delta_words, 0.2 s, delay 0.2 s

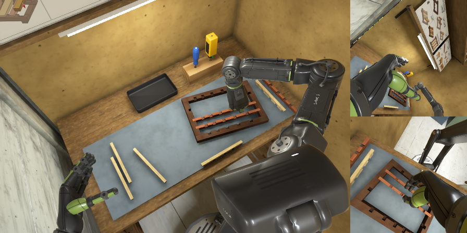R 202 961 631, -5 91 41, 39 40 -83, 19, tips 14 30 124, 23 64 125, 6 64 125, -10 41 66, -21 39 60. L -213 599 202, 75 -8 66, 65 -10 -75, 96, tips 15 12 123, 21 -106 124, 4 -106 125, -13 -107 122, -28 -104 102. Base. Camera 1078, -5 86 51, 100 6 0

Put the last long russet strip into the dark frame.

R right 23 up 9 away 4 tipaway 16 ccw 5 tipleft 1 open 1t500500500i500500500m500500500l500500500 L right 0 tipaway 0
